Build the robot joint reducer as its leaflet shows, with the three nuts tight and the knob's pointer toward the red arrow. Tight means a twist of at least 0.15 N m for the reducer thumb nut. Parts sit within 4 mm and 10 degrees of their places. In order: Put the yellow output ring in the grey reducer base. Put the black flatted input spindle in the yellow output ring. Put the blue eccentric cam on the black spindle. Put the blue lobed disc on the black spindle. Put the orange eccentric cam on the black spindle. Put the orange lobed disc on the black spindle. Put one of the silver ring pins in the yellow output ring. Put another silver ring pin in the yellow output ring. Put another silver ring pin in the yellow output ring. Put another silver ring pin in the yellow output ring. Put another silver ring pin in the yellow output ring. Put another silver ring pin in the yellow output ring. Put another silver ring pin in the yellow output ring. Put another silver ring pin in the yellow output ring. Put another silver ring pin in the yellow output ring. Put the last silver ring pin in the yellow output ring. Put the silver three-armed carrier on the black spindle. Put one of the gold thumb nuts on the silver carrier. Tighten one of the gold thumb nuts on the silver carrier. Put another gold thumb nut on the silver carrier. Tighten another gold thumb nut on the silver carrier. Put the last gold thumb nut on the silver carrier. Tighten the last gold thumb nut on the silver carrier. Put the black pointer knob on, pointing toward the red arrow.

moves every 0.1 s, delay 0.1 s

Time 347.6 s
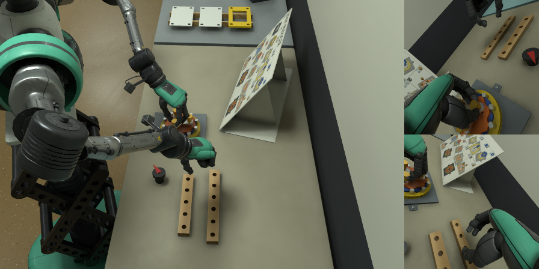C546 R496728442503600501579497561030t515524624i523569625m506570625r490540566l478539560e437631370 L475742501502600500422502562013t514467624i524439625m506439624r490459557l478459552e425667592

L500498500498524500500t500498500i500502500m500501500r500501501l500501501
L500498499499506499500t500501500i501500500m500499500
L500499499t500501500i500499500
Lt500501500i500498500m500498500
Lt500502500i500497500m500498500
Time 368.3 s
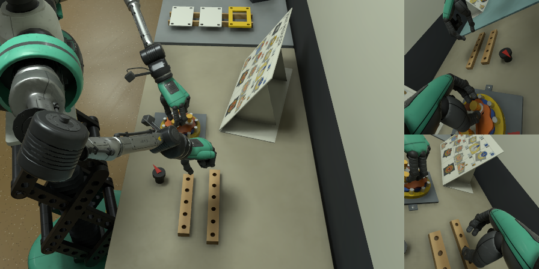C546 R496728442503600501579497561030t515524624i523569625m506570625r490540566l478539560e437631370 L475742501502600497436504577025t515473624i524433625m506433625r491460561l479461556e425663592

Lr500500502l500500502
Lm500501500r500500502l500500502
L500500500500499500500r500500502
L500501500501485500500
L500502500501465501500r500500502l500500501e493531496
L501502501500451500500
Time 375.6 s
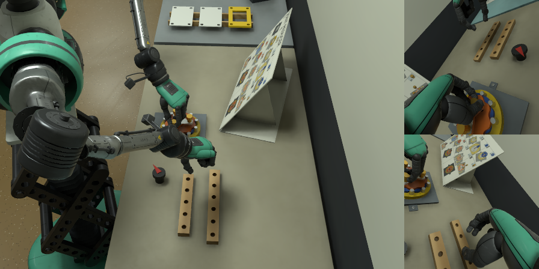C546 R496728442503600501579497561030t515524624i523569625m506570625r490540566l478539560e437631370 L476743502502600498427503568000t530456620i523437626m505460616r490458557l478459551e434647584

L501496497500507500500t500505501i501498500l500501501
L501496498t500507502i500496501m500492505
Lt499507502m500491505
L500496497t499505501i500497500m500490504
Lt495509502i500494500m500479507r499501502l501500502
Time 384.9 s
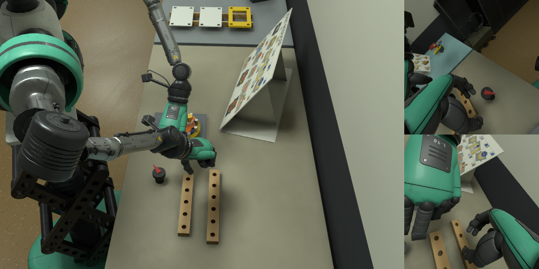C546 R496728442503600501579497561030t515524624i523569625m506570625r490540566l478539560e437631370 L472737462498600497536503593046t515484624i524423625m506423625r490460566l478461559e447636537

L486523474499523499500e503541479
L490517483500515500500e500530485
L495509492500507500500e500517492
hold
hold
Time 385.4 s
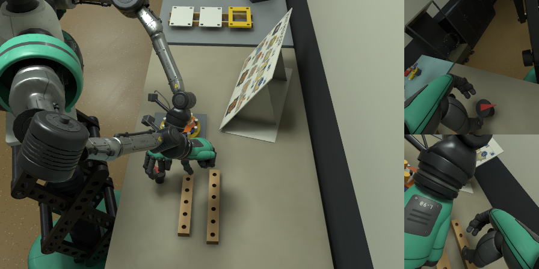C546 R496728442503600501579497561030t515524624i523569625m506570625r490540566l478539560e437631370 L467745454498600497558503581046t515484624i524423625m506423625r490460566l478461559e448650530

hold
hold
hold
L497507504
L495514507t500496500i500503500m500502500e501512510
L496516505t500494500i500505500m500504500e501519509
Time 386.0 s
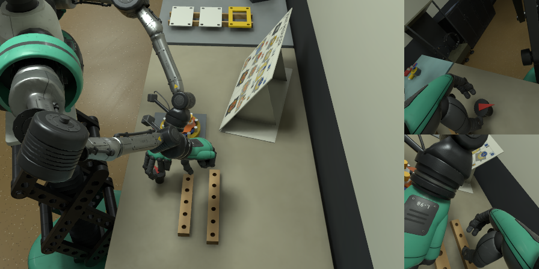C546 R496728442503600501579497561030t515524624i523569625m506570625r490540566l478539560e437631370 L466747455498600498558503581046t515484624i524423625m506423625r490460566l478461559e448650530

L499514502t500494500i500505500m500504500e500519505
L500508500t500495500i500505500m500504500e499510503
L500503500t500496500i500505500m500504500
Lt500501500i500501500m500499500
Lt500492498i499503499m500503499r500500499l500500499
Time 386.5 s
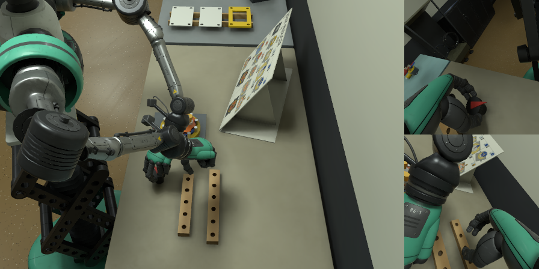C546 R496728442503600501579497561030t515524624i523569625m506570625r490540566l478539560e437631370 L465752456498600497558503582036t515479625i524429626m506427625r490460566l478461559e448657533

Lt501484496i499507498m500506498r500500497l500500497
Lt502478494i499510498m500510497l501500497
Li499510498r500500497
Li498511498m500510497r500500497l501499498
L500499500l500500498
L500496500r500500497l500500498
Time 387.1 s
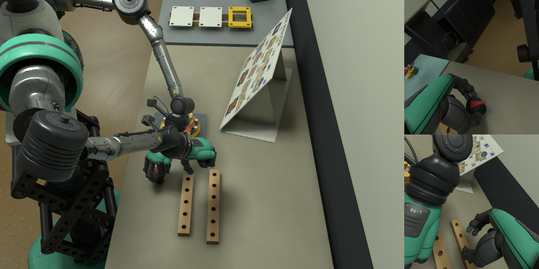C546 R496728442503600501579497561030t515524624i523569625m506570625r490540566l478539560e437631370 L466752456498600497558503582032t515476624i524429625m506428625r490460562l479460556e448657533

L500492501500499500500m500510497r500500497l500500498e501497505
L502489508500496500500e501494517
L505488516500492500500r500499497l500499498e502494525
L510484527500487500500e500492540
L513480536500482500500e497491551
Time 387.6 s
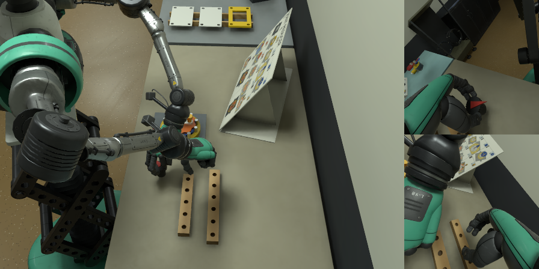C546 R496728442503600501579497561030t515524624i523569625m506570625r490540566l478539560e437631370 L468746463499600497548503588032t515476624i524430625m506428625r491459557l479459552e448654544

L515477542500479500500r499499499l500499499e493485553
L515476544500479500500
L515476544500479500500
L515477543500478501500i499511497r500498499e483478541
L515479544500478501500e481482540
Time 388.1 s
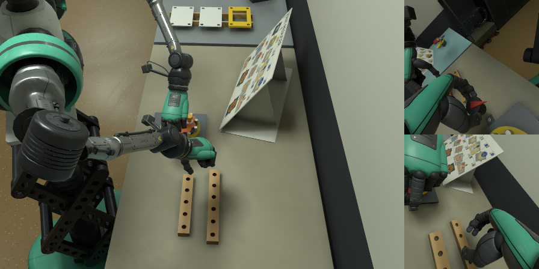C546 R496728442503600501579497561030t515524624i523569625m506570625r490540566l478539560e437631370 L476734486500600497510503599032t515476624i524430625m506428625r490458556l478458551e442642570

L516483545500478500500
L516488545500478500500
L515493542500479500500
L510502530500485500500
L505509515500493500500
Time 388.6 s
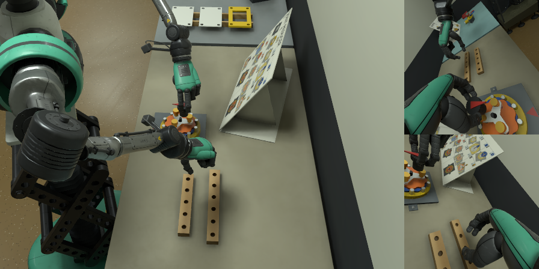C546 R496728442503600501579497561030t515524624i523569625m506570625r490540566l478539560e437631370 L484729507501600496472504596032t515476624i524430625m506429625r490457556l478458551e432634584

L502508505501498501500
L501502501501499500500
hold
hold
L492501499500507501500
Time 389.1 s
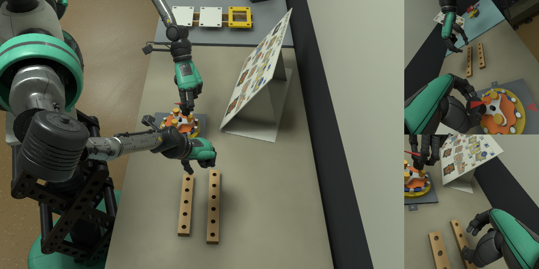C546 R496728442503600501579497561030t515524624i523569625m506570625r490540566l478539560e437631370 L484731509501600497470503595032t515476624i524430625m506429625r490457556l478458551e432635584

L486504499500513501500
L487508499500512501500
L492510499500508501500
L497508499
L500505499
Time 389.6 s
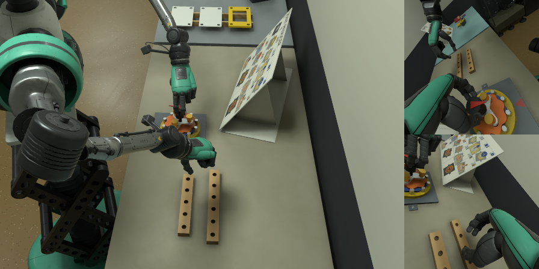C546 R496728442503600501579497561030t515524624i523569625m506570625r490540566l478539560e437631370 L479735508499600497486503599032t515476624i524430625m506429625r490457556l478458551e432640585

L502504499500500500500
L502504499
L501503499
L500501500
hold
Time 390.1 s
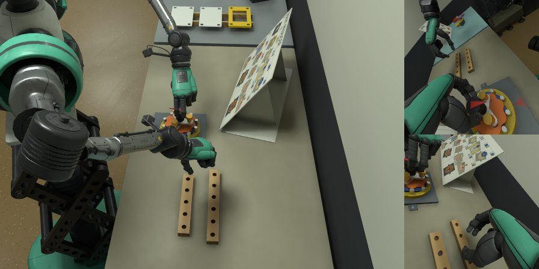C546 R496728442503600501579497561030t515524624i523569625m506570625r490540566l478539560e437631370 L480736508499600497486503599032t515476624i524430625m506429625r490457556l478458551e433642585

hold
L500502500500495500500
L500504500500489500500
L500505500500487500500
L500505500500488500500t501484496i499508498m500507498
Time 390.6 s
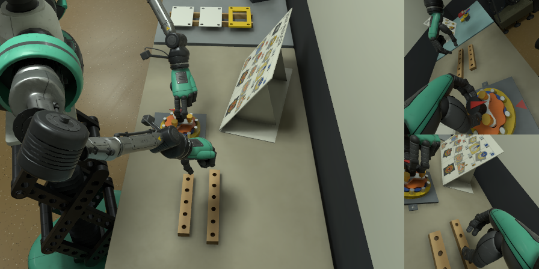C546 R496728442503600501579497561030t515524624i523569625m506570625r490540566l478539560e437631370 L480738508499600497474503596032t515476624i524430625m506429625r490457556l478458551e433639583

L500503500500493500500t500495499i499503499m500502499
Lt500501500i500499500m500499500
Lt500501500i500499500m500499500
Lt500501500i500498500m500498500
Lt500502500i500498500m500498500
Lt500505500i500495500m500495500r500501501l500501501
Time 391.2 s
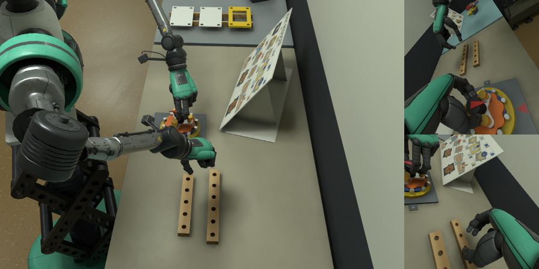C546 R496728442503600501579497561030t515524624i523569625m506570625r490540566l478539560e437631370 L480739508499600497468503595037t515479624i525428625m506427625r490457556l478458551e434637582

Lt500505500i499495500m500497500r500501502l500500503
Lr500502506l501502505
Lr500501504l500501503
Lr500503504l501502504
Lr500502503
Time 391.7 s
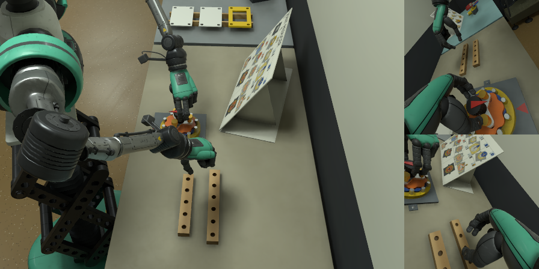C546 R496728442503600501579497561030t515524624i523569625m506570625r490540566l478539560e437631370 L480739508499600497468503595046t515484624i524422625m506423625r490459561l478460556e434637582

Lr500501503l501501503
hold
L499498500r500500502
L499492500r500499502l500500501
L500486500
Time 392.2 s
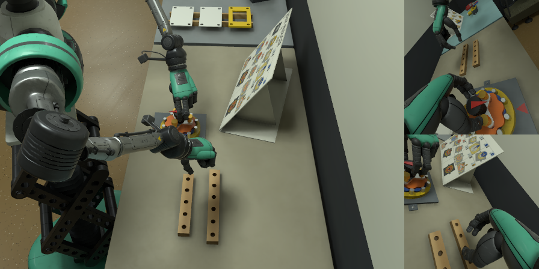C546 R496728442503600501579497561030t515524624i523569625m506570625r490540566l478539560e437631370 L480737508499600497468503595046t515484624i524422625m506423625r490461565l479461559e434636583

L500483500
L500484500
L500490500
L500496500
hold
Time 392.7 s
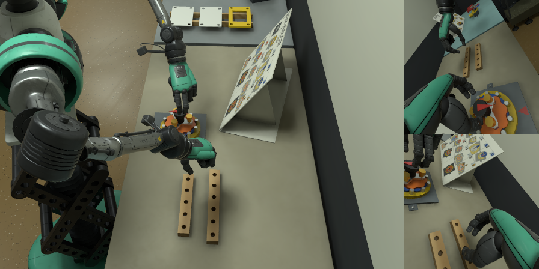C546 R496728442503600501579497561030t515524624i523569625m506570625r490540566l478539560e437631370 L480731508499600497468503595046t515484624i524422625m506423625r490460566l479461560e432632583

hold
L497492501
L493485503
L483478509
L473474514
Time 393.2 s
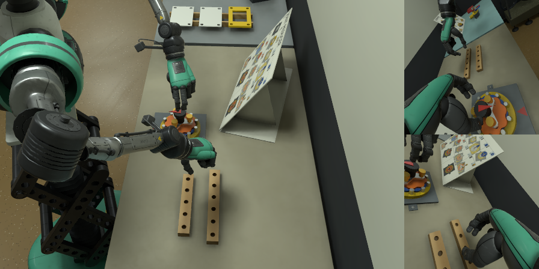C546 R496728442503600501579497561030t515524624i523569625m506570625r490540566l478539560e437631370 L476726510499600497468503595046t515484624i524422625m506423625r490460566l479461560e428627585

L468471517
L466471518
L467471517
L469473516
L475479512e467490515
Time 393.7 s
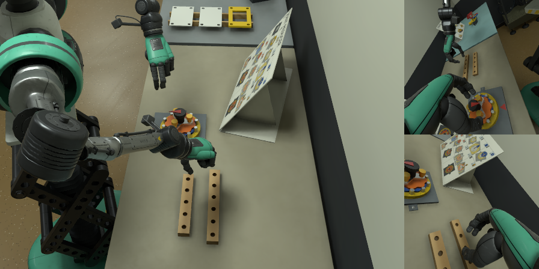C546 R496728442503600501579497561030t515524624i523569625m506570625r490540566l478539560e437631370 L459710518500600496468504595046t515484624i524422625m506423625r490460566l479461560e409614595

L483485508e476495510
L491493505e487498505
L497498502e496500502
hold
hold
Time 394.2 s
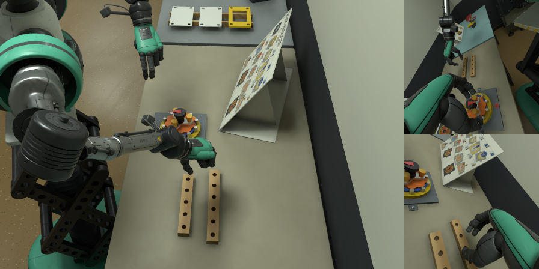C546 R496728442503600501579497561030t515524624i523569625m506570625r490540566l478539560e437631370 L454706521499600497468503595046t515484624i524422625m506423625r490460566l479461560e402613598

hold
hold
hold
hold
hold
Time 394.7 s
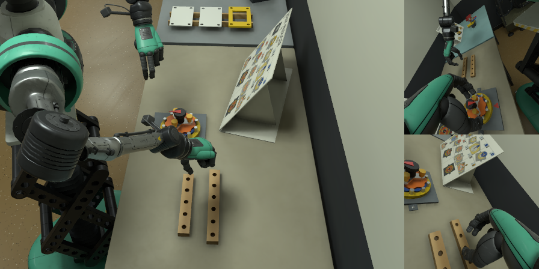C546 R496728442503600501579497561030t515524624i523569625m506570625r490540566l478539560e437631370 L454706521499600497468503595046t515484624i524422625m506423625r490460566l479461560e402613598

hold
hold
hold
hold
hold
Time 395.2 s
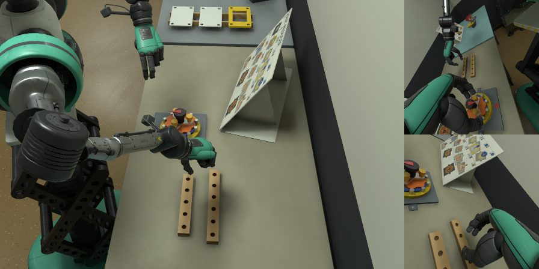C546 R496728442503600501579497561030t515524624i523569625m506570625r490540566l478539560e437631370 L454706521499600497468503595046t515484624i524422625m506423625r490460566l479461560e402613598

done
